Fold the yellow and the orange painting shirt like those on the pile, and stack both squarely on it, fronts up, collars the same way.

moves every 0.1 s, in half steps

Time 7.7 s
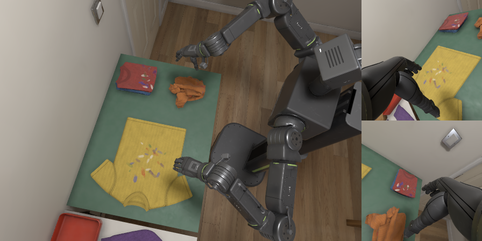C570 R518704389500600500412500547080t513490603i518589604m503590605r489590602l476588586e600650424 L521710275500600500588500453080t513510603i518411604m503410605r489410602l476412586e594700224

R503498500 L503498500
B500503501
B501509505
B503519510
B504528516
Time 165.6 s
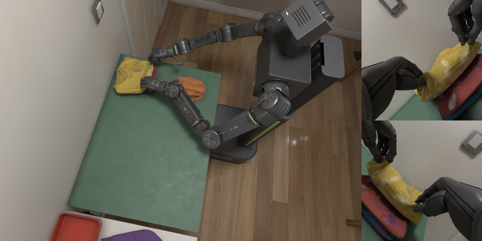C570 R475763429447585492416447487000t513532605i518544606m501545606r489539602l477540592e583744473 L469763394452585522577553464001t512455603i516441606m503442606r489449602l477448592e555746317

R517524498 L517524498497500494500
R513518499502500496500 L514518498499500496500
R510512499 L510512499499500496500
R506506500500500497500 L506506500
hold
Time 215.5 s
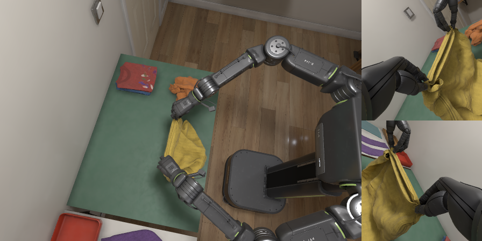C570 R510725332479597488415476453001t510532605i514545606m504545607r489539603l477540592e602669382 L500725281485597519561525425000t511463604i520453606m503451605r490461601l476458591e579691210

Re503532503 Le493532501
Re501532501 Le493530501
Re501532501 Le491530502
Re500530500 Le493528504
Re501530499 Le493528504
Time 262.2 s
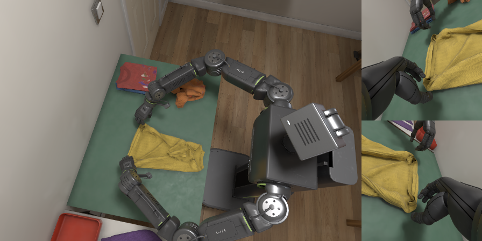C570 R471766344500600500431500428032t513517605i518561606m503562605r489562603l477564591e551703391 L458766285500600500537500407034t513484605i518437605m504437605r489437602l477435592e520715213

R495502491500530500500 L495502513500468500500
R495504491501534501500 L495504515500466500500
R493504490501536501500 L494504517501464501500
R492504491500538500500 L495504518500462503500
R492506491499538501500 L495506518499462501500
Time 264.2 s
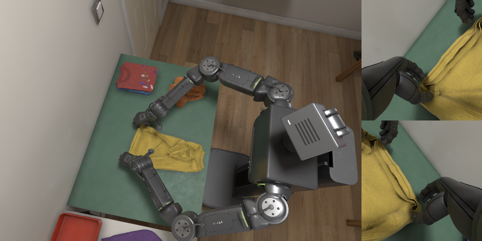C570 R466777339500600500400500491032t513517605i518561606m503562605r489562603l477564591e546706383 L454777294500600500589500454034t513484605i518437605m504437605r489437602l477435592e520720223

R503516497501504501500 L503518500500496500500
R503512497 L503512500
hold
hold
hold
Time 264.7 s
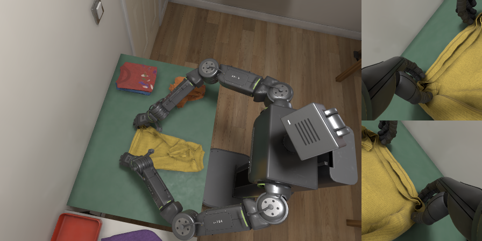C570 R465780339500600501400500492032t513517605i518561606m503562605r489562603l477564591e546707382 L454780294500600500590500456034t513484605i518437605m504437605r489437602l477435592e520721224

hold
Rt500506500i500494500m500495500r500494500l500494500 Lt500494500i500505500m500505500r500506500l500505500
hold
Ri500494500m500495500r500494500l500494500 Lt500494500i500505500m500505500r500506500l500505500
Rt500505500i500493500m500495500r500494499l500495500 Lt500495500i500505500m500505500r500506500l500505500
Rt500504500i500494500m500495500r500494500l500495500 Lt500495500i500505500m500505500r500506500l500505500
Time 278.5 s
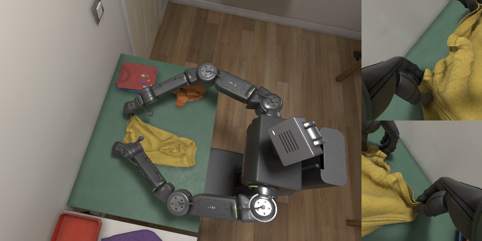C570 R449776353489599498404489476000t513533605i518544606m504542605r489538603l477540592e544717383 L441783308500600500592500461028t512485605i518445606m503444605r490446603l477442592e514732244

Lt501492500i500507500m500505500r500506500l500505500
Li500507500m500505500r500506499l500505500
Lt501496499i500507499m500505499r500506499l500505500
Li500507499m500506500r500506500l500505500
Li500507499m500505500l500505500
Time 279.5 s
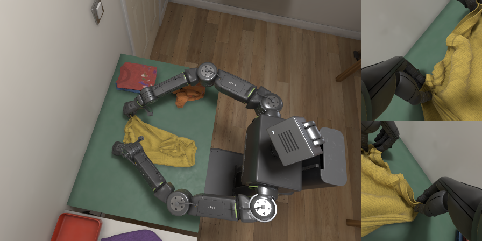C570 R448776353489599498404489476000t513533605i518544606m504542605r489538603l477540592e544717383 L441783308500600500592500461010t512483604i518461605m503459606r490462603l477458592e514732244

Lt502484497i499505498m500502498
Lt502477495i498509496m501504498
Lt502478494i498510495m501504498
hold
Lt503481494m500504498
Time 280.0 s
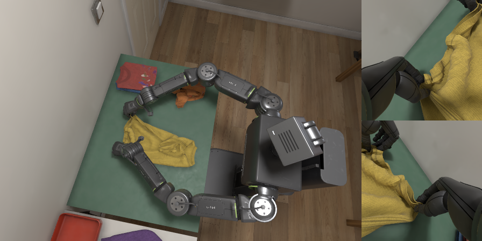C570 R448776353489599498404489476000t513533605i518544606m504542605r489538603l477540592e544717383 L441783308500600500592500461002t512476604i517460605m504461604r490462603l477460592e514732244

Lt503482495
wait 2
Lt503482494
L500504497
R501500501 L500498497501500501500
R501502504 L499492496501502504500
R498504507500500503500 L496482493504504507500
R498504510498500504500 L495476491504504510500
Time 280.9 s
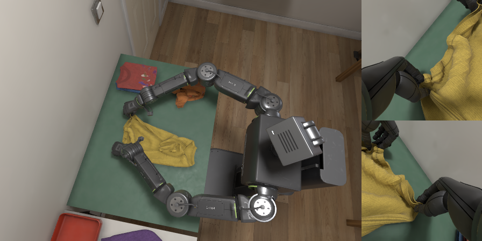C570 R448776354489599498404489476000t513533605i518544606m504542605r489538603l477540592e544717384 L440782308498600500592502460002t512475604i518460605m504461605r490462603l477460592e514732242

R498502510498500504500 L495474491505504509500
R498502510498500504500 L495480494504504507500
R497504511500500506500 L495488494504504507500
R497504511500500506500 L495496494503504506500
R497502508500500506500 L495498491503506506500
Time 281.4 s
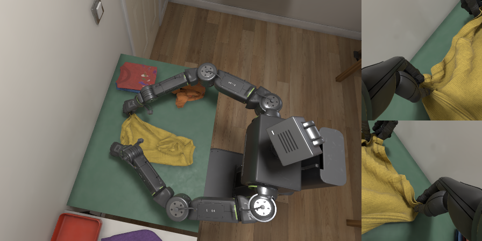C570 R447777356486599497404485476000t513533605i518544606m504542605r489538603l477540592e545719384 L438778307493600504590508458002t512475604i518460605m504460605r490462603l477460592e514731239

R497500508498500504500 L496498493503506506500
R497502508498500504500 L496498493503506506500
R497502508498500507500 L495498494
R495502507 L495498494501504504500
R495500507500500506500 L495498494503504503500
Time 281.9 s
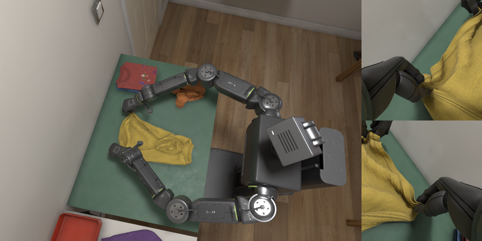C570 R445778358482598496405482476000t513533605i518544606m504542605r489538603l477540592e545721384 L437778305489599505588512454002t512475604i518460605m504460605r490462603l477460592e514732237

R497500506 L497498494503504503500
R498500504498500504500 L499500493503504503500e499496496
R500500503
L500498497
hold
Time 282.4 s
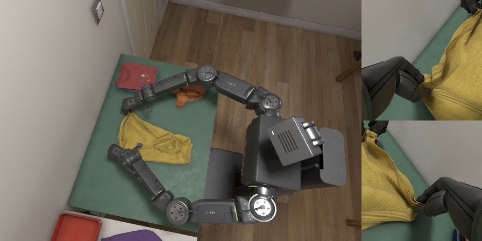C570 R444778359480598495405479476000t513533605i518544606m504542605r489538603l477540592e545722384 L436778305488599507587514453002t512475604i518460605m504460605r490462603l477460592e514732236

L501498499
hold
hold
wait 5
R503494497 L503500500500502500500
R503488494501498501500 L503500500500504500500
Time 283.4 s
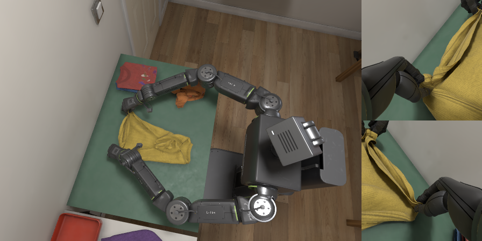C570 R444778359480598495405479476000t513533605i518544606m504542605r489538603l477540592e545722384 L436779305488599507587514452002t512475604i518460605m504460605r490462603l477460592e514731236

R503480492500496503500 L503502500500508500500
R503472489500494503500 L501504499499510501500
R503468486500492503500 L501504499500512500500
R502466482498490504500 L504504499501512501500
R502470479498490504500 L504504499501510501500
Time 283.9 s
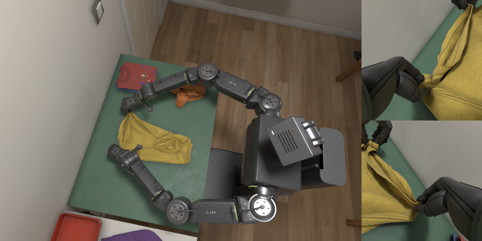C570 R444773357478597494407477472000t513533605i518544606m504542605r489538603l477540592e546720385 L436780305488599508583514446002t512475604i518460605m504460605r490462603l477460592e514732236

R502474479498490504500
R502480476498492504500 L501500499500504500500
R501486475500492503500
R501490469498492504500 L503498500
R501492466498490504500
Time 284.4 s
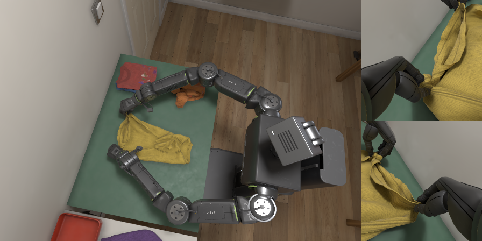C570 R444770352476597491409475466000t513533605i518544606m504542605r489538603l477540592e545720385 L436780305488599508581514444002t512475604i518460605m504460605r490462603l477460592e514732236

R502492463497490503500
R500492462499490501500
R497494462500492503500e490500480
R497496462500492503500e484500477
R499500463499492501500
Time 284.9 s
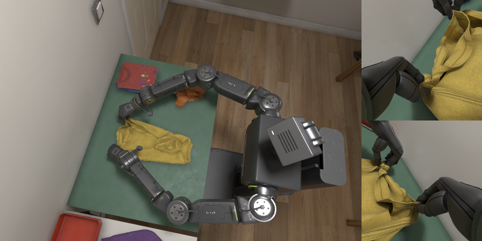C570 R443769344475596489412473460000t513533605i518544606m504542605r489538603l477540592e544720382 L436780305488599508581514444002t512475604i518460605m504460605r490462603l477460592e514732236

R499504463500492500500
R500512462500494500500
R497518462500494500500
R499524463500494500500
R499526466500494500500
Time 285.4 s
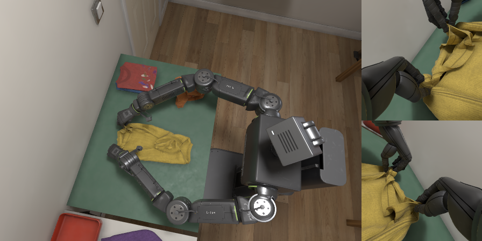C570 R442772337476596487414473456000t512533605i518544606m504542605r489538603l477540592e541722377 L436780305488599508581514444002t512475604i518460605m504460605r490462603l477460592e514732236

R500524470501494501500
R500522476
R501522480499496501500
R501518486499496501500
R502516490500494500500
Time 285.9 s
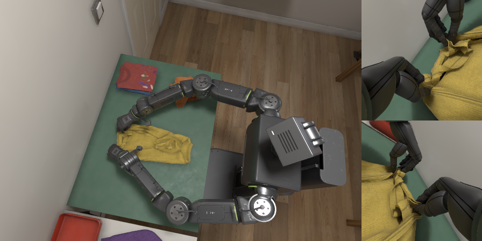C570 R441777332476596486416472453000t512533605i518544606m504542605r489538603l477540592e540726372 L436780305488599508581514444002t512475604i518460605m504460605r490462603l477460592e514732236

R503516492
R503512494500496500500
R503508494
hold
hold
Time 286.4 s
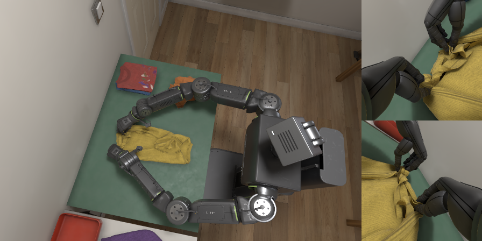C570 R441780330476596486417472451000t512533605i518544606m504542605r489538603l477540592e539729370 L436780305488599508581514444002t512475604i518460605m504460605r490462603l477460592e514732236

hold
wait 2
Rt502514494i499492497m500500499r500505500l499505501
Rt501498498i500508501m499511500r499516501l497514502
Rt500484499i499517500m499518500r500524500l499524501
Rt500480500i499518500m500516500r500521500l500519500
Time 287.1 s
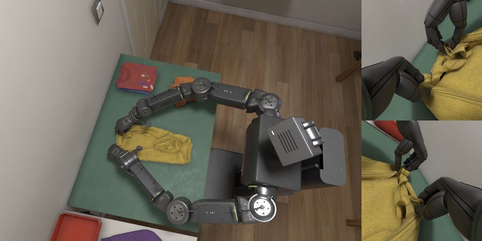C570 R441780330476596486417472451015t513526604i518554607m503555605r489556603l474557594e539729370 L436780305488599508581514444002t512475604i518460605m504460605r490462603l477460592e514732236

Rt500482501i499516499m500513500r501512499
Ri500508499r501506499l502506499
Rt500495500i500503499l502504499
Rr500501500l501503499
Rt500497500
hold
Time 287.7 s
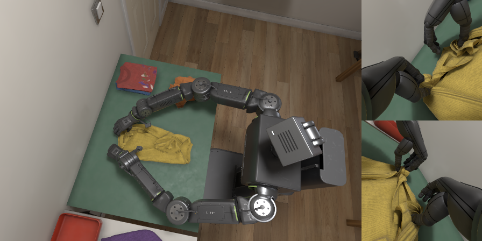C570 R441780330476596486417472451038t512513604i518565605m503564605r489565602l477567592e539729370 L436780305488599508581514444002t512475604i518460605m504460605r490462603l477460592e514732236

R501498499
R502496496
R502496496
R500494494t501499500
R500494494t501500500
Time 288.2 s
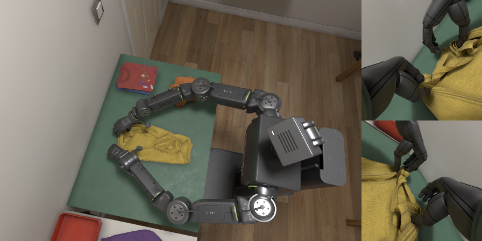C570 R440779330476596486417472451040t512512604i518565605m503564605r489565602l477567592e539729369 L436780305488599508581514444002t512475604i518460605m504460605r490462603l477460592e514732236

R502494493t501501500
R502494493
R502492493t500502500
R503490492
R503490492
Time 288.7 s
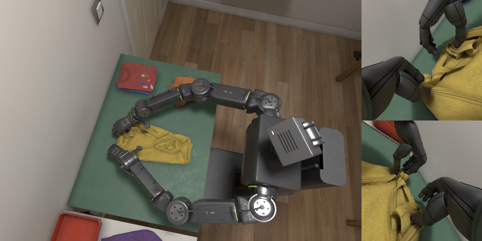C570 R440778328476596486417472451038t513513604i518565605m503564605r489565602l477567592e539728368 L436780305488599508581514444002t512475604i518460605m504460605r490462603l477460592e514732236

R503490492
R503488492
R503486492
R503484494
R504482499
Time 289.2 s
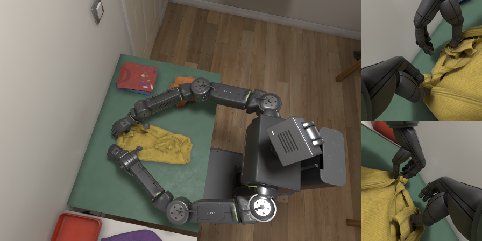C570 R439776327476596486417472451038t513514604i518565605m503564605r489565602l477567592e538727368 L436780305488599508581514444002t512475604i518460605m504460605r490462603l477460592e514732236

R506480503501502499500
R508478506503504497500
R508474509505508493500
R509470513505510493500e497464508
R512468516505512490500
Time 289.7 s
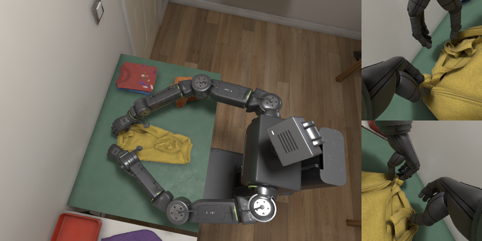C570 R440771329479597489414476454038t513514604i518565605m503564605r489565602l477567592e538722370 L436780305488599508581514444002t512475604i518460605m504460605r490462603l477460592e514732236

R512468519506514489500
R513470520506516489500
R512476519505516490500
R512482519505516490500
R512490519505516490500
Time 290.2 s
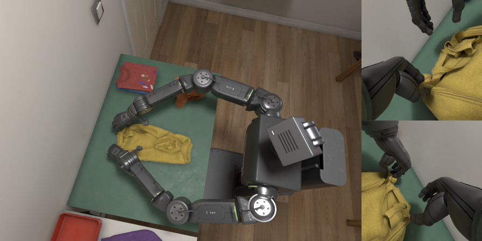C570 R443766333486599494408485463038t513514604i518565605m503564605r489565602l477567592e538714373 L436780305488599508581514444002t512475604i518460605m504460605r490462603l477460592e514732236

R512496519505516490500
R510502520503516492500
R510506520503518492500
R510508520502518490500
R509508519503516492500
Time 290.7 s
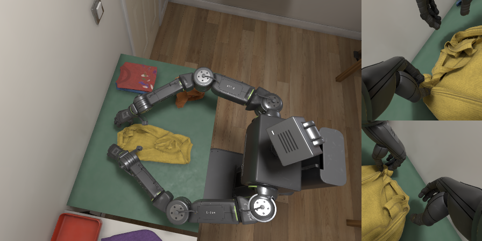C570 R444767338492600498404492475038t513514604i518565605m503564605r489565602l477567592e538712374 L436780305488599508581514444002t512475604i518460605m504460605r490462603l477460592e514732236

R508506514502514493500
R508504512502510496500
R505502506500506497500
R506500503
hold
hold
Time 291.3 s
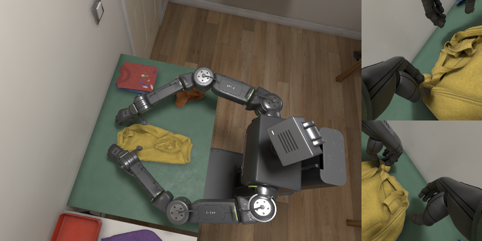C570 R445768339495600499402495481038t513514604i518565605m503564605r489565602l477567592e538712374 L436780305488599508581514444002t512475604i518460605m504460605r490462603l477460592e514732236

hold
Lt502484495i499510495m500503498r500499500l500499500
Lt501493498i500499499m500494500r499493500l497492501
Lt500505501i500485502m500481502r498480501l498481501
Lt500512501i499479501m500480501r500476500l500476500
Lt500514501i499481500m500485500r500483500
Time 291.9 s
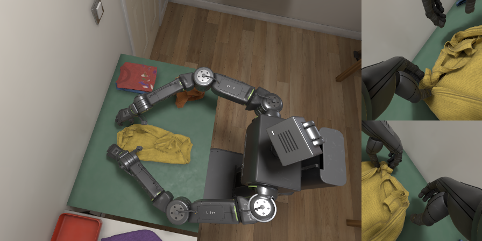C570 R445768340495600499402495481038t513514604i518565605m503564605r489565602l477567592e539712374 L436780305488599508581514444025t513481605i519444606m503443606r489442603l475440593e514732236

Lt500509500i499487499m500490499r502492499
Lt500503500i499494499r501496499l501496499
hold
hold
Lr500499500
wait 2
R503496500 L503496497
hold
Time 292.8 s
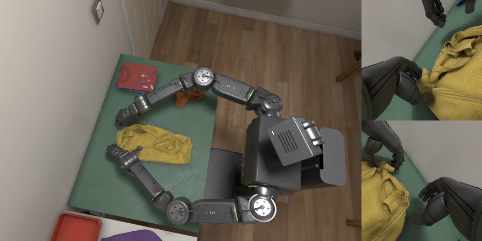C570 R445768340495600499402495481038t513514604i518565605m503564605r489565602l477567592e539712374 L436780305488599508581514444038t513486605i518435605m503435605r490435602l476433592e514732236

R503494500 L503494497
R504494499 L503492497
R504494499
R504494499 L503492497
R503494500 L503488497
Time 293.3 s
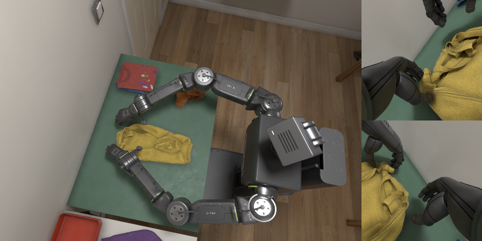C570 R445767339495600499402495481038t513514604i518565605m503564605r489565602l477567592e539711374 L436779304488599508581514444038t513486605i518435605m503435605r490435602l476433592e514732235

R503492500 L503480497
R507490502 L506470497499500499500
R511488503 L509458495
R513486505 L510450493
R515486505500498500500 L513444493497500497500
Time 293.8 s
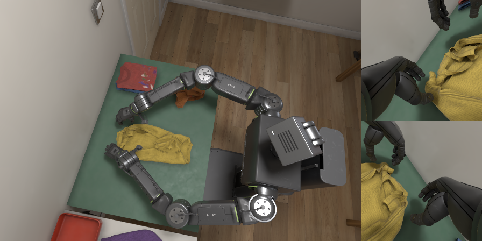C570 R446766340495600499402495481038t513514604i518565605m503564605r489565602l477567592e539710375 L436773303489599508581514444038t513486605i518435605m503435605r490435602l476433592e513729233

R517486506 L516444494
R520486507 L517452492497500497500
R524488505500498500500 L522462494497500497500
R531490501e516484523 L531472496
R543490499500496500500 L546482493499500496500
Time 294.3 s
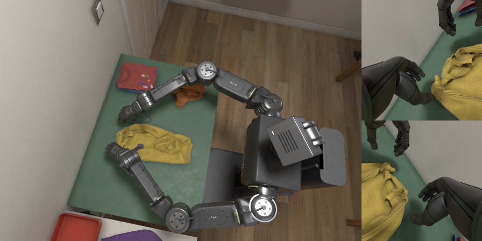C570 R450763341495600499402495479038t513514604i518565605m503564605r489565602l477567592e542708380 L440764302491599506582511443038t513486605i518435605m503435605r490435602l476433592e513725229

R557490497 L561488493499502496500e505494461
R571490495500496500500 L575490491497502494500
R578490493 L585492492
R582492492 L588492493496502496500
R578492491499498499500 L585494492
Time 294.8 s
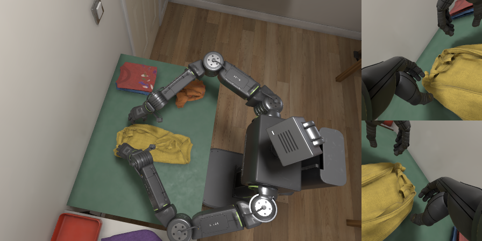C570 R464762340494600499403494477038t513514604i518565605m503564605r489565602l477567592e549704390 L455761301493600504581508443038t513486605i518435605m503435605r490435602l476433592e514725219

R568494492e528488531 L575496493499502496500
R554496494500496497500 L560498494499502496500
R537498496501498499500 L541498495
R521498497 L523498498
L510498499
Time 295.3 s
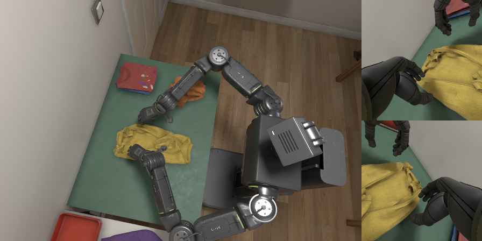C570 R474761339495600499403495476038t513514604i518565605m503564605r489565602l477567592e554702395 L467761299495600503581506442038t513486605i518435605m503435605r490435602l476433592e516725214

hold
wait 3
R500500500
hold
L500498500
hold
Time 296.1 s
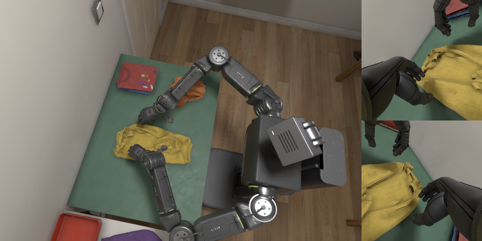C570 R474761339495600499403495476038t513514604i518565605m503564605r489565602l477567592e554702395 L467761299496600503581506442038t513486605i518435605m503435605r490435602l476433592e516725214

hold
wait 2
L503500500
Re497496497 Le501494501
Re496492498 Le501488501
R503500500e494488497 L501500499e501484501
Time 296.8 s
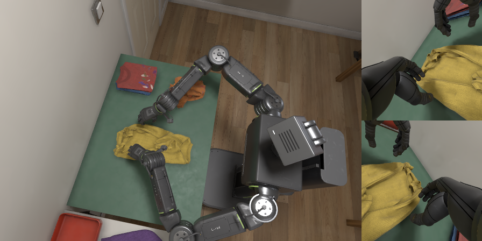C570 R474761339495600499403495476038t513514604i518565605m503564605r489565602l477567592e554701395 L467761300495600503581506441038t513486605i518435605m503435605r490435602l476433592e516724214

Re493486495 Le503482503
Re493482495 Le504480502
R501500499e492480494 Le506476503
Re492478494 Le504474504
Re492478494 Le504474504
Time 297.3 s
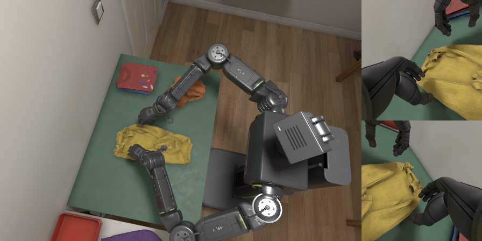C570 R474761339495600499403495476038t513514604i518565605m503564605r489565602l477567592e553697394 L467761299496600503581505442038t513486605i518435605m503435605r490435602l476433592e517720214

Re493480493 Le505476506
Re493478493 Le505474506
R503498500e493478493 Le507474507
Re493480493 Le505474506
Re493484493 Le505478506
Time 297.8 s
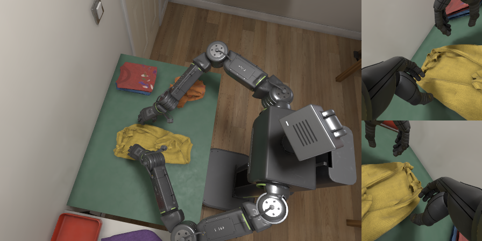C570 R474761339495600499403495476038t513514604i518565605m503564605r489565602l477567592e551692393 L467761299496600503581505441038t513486605i518435605m503435605r490435602l476433592e518714215

R501498499e496488493 Le503482506
Re499490496 L501496499
Re497494497 Le501492504
hold
R503498500 L503498500
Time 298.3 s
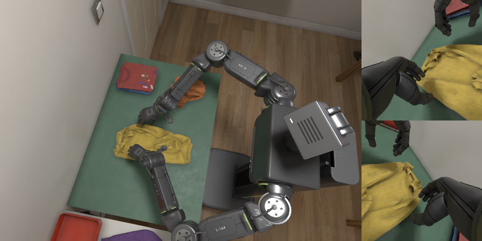C570 R474761339495600499403495476038t513514604i518565605m503564605r489565602l477567592e551690392 L467761299496600503581506442038t513486605i518435605m503435605r490435602l476433592e519711216

hold
hold
hold
R509498498 L510498499
R517498495 L519498497
R533498492500498500500 L533500494
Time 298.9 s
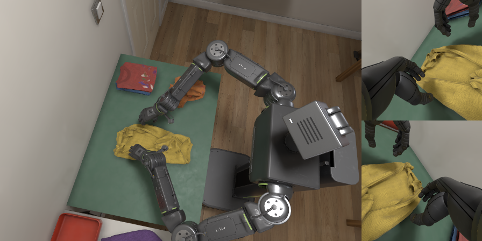C570 R476761339495600499403495476038t513514604i518565605m503564605r489565602l477567592e551690393 L468761299495600503581506442038t513486605i518435605m503435605r490435602l476433592e519711215

R549500488 L547500492499502499500
R562500484 L563500491
R573502482499498499500 L573500490
R580502478 L581502488499502499500
R586502478500496497500e523506519 L588502487499504499500
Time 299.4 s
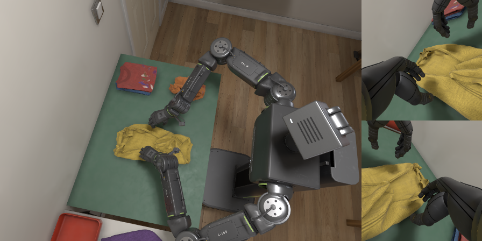C570 R489761335495600499403495475038t513514604i518565605m503564605r489565602l477567592e556692398 L482761297496600503580505441038t513486605i518435605m503435605r490435602l476433592e522713209

R587502477e522506518 L591504487
R590504477e522506518 L590504486
R587504477 L588504487499502499500
R582504479501498499500 L581504488e514508479
R570504482 L573504490
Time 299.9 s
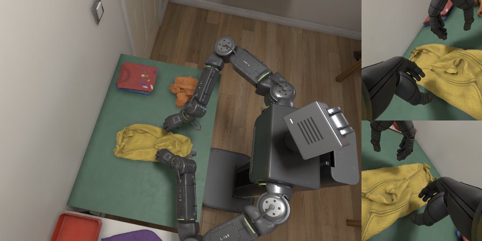C570 R507762330496600499404496473038t513514604i518565605m503564605r489565602l477567592e562694402 L500762294496600502579504439038t513486605i518435605m503435605r490435602l476433592e526716204

R559506484 L563506491499502499500
R550510487499498499500 L556510493
R543516488 L548514494
R537522490 L544522495
R534528490 L540528496
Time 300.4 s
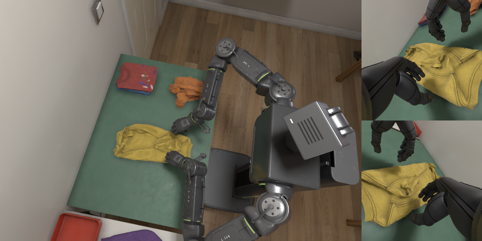C570 R517766328496600499404496472038t513514604i518565605m503564605r489565602l477567592e564698403 L511765293497600502579504439038t513486605i518435605m503435605r490435602l476433592e529719202

R530532491 L537532496
R529532493 L533532497
R523526495 L524526497
R516520496e499510496 L518520499
hold
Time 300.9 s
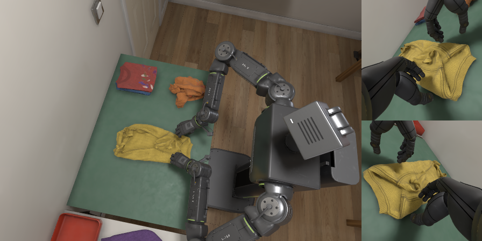C570 R522771327497600499404496472038t513514604i518565605m503564605r489565602l477567592e565703403 L516771293497600502579503439038t513486605i518435605m503435605r490435602l476433592e532723201

L507506499
hold
hold
hold
R503502497500502500500 L503500500500498500500
R503504497501504499500 L504504502
